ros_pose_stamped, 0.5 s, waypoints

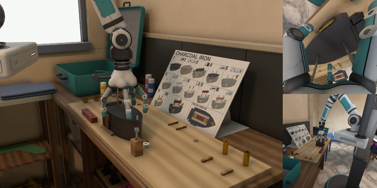R 500 7 99, 1 0 -100, 91 42 1, 140, tips 0 -76 147, 112 -37 130, 48 66 147, -45 61 146, -113 -37 129. Base. Camera 473 -900 428, 10 95 -29, 99 -10 -1
pose: {position: {x: 0.5004, y: 0.0072, z: 0.0995}, orientation: {x: 0.541, y: 0.841, z: 0.002, w: 0.006}}
gripper: {position: 0.1398}
thumb: {thumb_x: 0.0000, thumb_y: -0.0762, thumb_z: 0.1468}
index: {index_x: 0.1124, index_y: -0.0367, index_z: 0.1295}
middle: {middle_x: 0.0480, middle_y: 0.0659, middle_z: 0.1469}
ring: {ring_x: -0.0448, ring_y: 0.0613, ring_z: 0.1464}
little: {little_x: -0.1127, little_y: -0.0371, little_z: 0.1292}
base: {forward: 0.0000, left: 0.0000, turn_left: 0.000}

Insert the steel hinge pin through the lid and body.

pose: {position: {x: 0.5004, y: 0.0079, z: 0.1290}, orientation: {x: 0.541, y: 0.841, z: 0.002, w: 0.006}}
gripper: {position: 0.1363}
thumb: {thumb_x: 0.0000, thumb_y: -0.0756, thumb_z: 0.1468}
index: {index_x: 0.1129, index_y: -0.0366, index_z: 0.1290}
middle: {middle_x: 0.0451, middle_y: 0.0623, middle_z: 0.1470}
ring: {ring_x: -0.0451, ring_y: 0.0609, ring_z: 0.1467}
little: {little_x: -0.1139, little_y: -0.0376, little_z: 0.1281}
base: {forward: 0.0000, left: -0.0001, turn_left: 0.000}
